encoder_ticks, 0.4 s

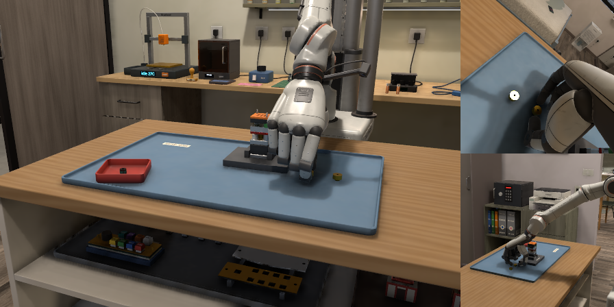R joints -12 23 102 -15 24 7, 701 149 5, -4 0 -100, 99 12 -4, 14, tips 24 41 155, 25 92 157, 9 62 105, -14 57 94, -31 55 85. Torso joints 372. Base. Camera 1500 342 312, -87 -40 -30, -42 91 1
1910,2305,3211,1881,2319,2123,14,24,41,155,25,92,157,9,62,105,-14,57,94,-31,55,85,372,0,0,2048

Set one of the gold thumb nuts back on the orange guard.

1909,2307,3212,1881,2316,2126,6,24,47,155,25,87,156,9,62,105,-14,57,94,-30,55,85,372,0,0,2048
